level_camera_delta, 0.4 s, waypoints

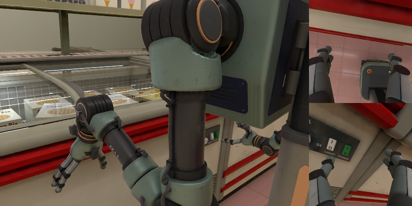R 441 519 1219, -52 9 85, 71 -50 49, 117, tips 0 -70 145, 12 64 147, -12 63 147. L -195 416 622, -24 94 24, 70 0 72, 126, tips 0 75 145, 12 -74 147, -12 -74 147. Camera 1131, 1 29 96, 100 -4 0

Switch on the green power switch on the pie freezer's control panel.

R535498453500500500509t500495501i500510500m500511500 L500500500500500500500
